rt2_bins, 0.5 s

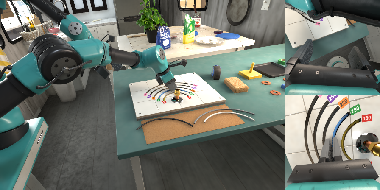R 838 106 922, 44 -2 -90, -5 -100 0, 5. L 566 144 1049, 51 -46 -73, -56 -82 12, 94. Camera 572 -525 1327, 14 83 -54, 97 -23 -10

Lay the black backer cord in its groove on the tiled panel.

0 129 129 127 128 128 128 211 128 128 128 128 128 128 0
